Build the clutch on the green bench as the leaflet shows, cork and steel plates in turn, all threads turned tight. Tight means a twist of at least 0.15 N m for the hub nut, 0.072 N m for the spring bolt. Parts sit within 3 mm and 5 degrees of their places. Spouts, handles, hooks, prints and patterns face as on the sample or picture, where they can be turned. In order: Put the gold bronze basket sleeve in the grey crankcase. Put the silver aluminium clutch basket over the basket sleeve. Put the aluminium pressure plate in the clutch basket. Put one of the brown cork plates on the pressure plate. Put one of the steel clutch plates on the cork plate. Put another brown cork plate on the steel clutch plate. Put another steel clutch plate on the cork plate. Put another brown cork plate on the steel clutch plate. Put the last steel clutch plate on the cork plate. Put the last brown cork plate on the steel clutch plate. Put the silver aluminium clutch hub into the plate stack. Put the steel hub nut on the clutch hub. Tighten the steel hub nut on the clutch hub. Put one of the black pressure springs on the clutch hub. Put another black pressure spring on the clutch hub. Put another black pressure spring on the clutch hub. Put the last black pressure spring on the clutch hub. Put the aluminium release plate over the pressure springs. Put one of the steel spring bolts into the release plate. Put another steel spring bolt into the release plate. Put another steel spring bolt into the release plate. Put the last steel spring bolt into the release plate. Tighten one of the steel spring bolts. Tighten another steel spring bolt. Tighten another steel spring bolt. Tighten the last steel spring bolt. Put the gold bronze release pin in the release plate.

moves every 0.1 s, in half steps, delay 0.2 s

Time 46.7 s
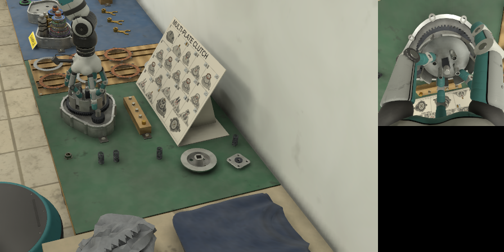C536 R425740623498600502576500565058t500470647i586472646m529539647r481527647l414472647e371591622

Rt500492500m504506500r497504500
Rt500494499
Rt500495498m505507500r498503499
Rt500496500r498503500
Rt500498501m501501500
Rt500500501
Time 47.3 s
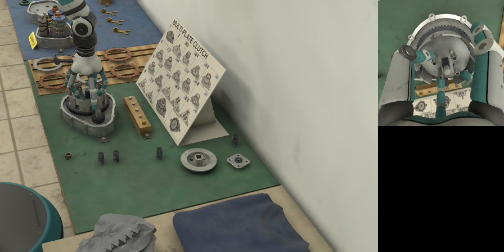C536 R425740623498600502576500565069t500464646i586472646m532544647r478530647l414472647e371591622

Rt500501501m499499500
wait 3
R499490499
R499480499
R499468499
R499460499
R499462499
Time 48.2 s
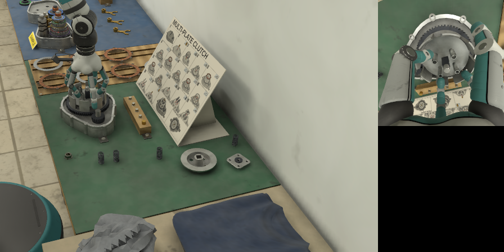C536 R425738623498600502576500565071t500463647i586472646m533545647r477531647l414472647e369591622

R499470499
R499482499
hold
hold
hold
